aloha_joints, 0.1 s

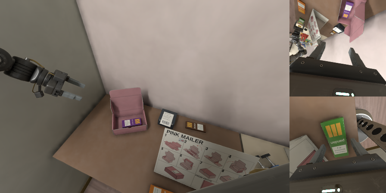R joints -6 69 -103 121 33 -41 20, 19 -368 36, 9 11 -99, -77 64 0, 80. L joints 85 42 -74 81 -70 32 45, 591 188 438, -3 -74 -67, 100 -4 0, 75. Torso joints 927. Base. Camera 129 -18 824, 68 -15 -72, -22 -98 0
[1.489, 0.732, -1.289, 1.422, -1.222, 0.553, 0.789, 0.68, -0.107, 1.209, -1.803, 2.105, 0.567, -0.721, 0.347, 0.73, 0.927, 0.000, 0.000, 0.000]

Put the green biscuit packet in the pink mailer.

[1.489, 0.732, -1.289, 1.422, -1.222, 0.553, 0.788, 0.68, -0.094, 1.178, -1.794, 2.053, 0.529, -0.713, 0.385, 0.73, 0.927, 0.000, 0.000, 0.000]
